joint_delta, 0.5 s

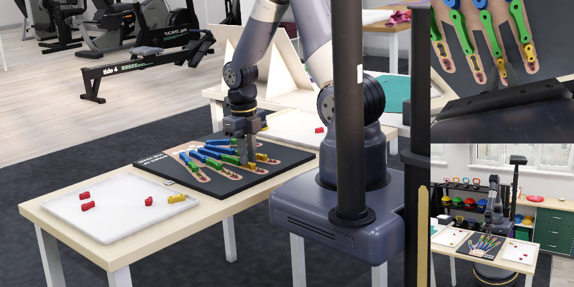R joints -6 29 117 0 34 4, 372 32 840, 0 0 -100, 3 -100 0, 19. Torso joints 470. Base. Camera -728 968 1375, 75 -57 -32, -63 -77 -10

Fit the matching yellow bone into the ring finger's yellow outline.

R380472471500556421505 B500500500
